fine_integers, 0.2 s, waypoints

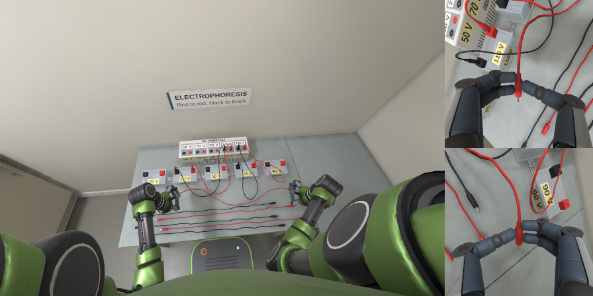R 365 -395 916, 55 17 -82, 82 -32 48, 6, tips 0 -12 128, 12 11 131, -12 11 130. L 389 199 935, 52 -26 -81, -84 -31 -44, 5, tips 0 11 127, 12 -11 131, -12 -12 131. Base. Camera 102 -7 1781, 55 -5 -84, -9 -100 0
36470,-39522,91637,22497,16978,8319,606,0,-1199,12756,1151,1092,13052,-1152,1143,13034,38855,19926,93510,-22790,17642,-9092,547,0,1124,12746,1151,-1083,13100,-1151,-1183,13084,0,0,0

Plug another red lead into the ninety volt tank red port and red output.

39158,-39870,93120,23005,15121,10710,0,0,-899,12608,1152,806,12945,-1151,856,12906,42266,15577,95572,-23365,15991,-11882,0,0,697,12508,1152,-805,12981,-1151,-871,12948,-7,1,0
